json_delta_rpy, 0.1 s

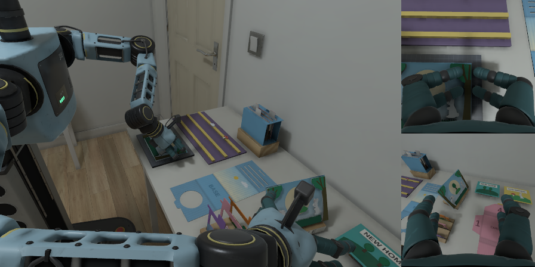R 580 -504 223, 73 45 -51, 52 -85 0, 112, tips 19 -66 131, 19 66 131, -19 66 131, -19 -66 131. L 449 8 11, 58 16 -80, 27 -96 0, 14, tips 19 15 109, 19 -15 109, -19 -15 109, -19 15 109. Base. Camera 363 -705 565, 19 81 -56, 98 -21 3

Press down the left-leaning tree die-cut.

{"left": {"position": {"x": 1.0, "y": -2.8, "z": -0.4}}}
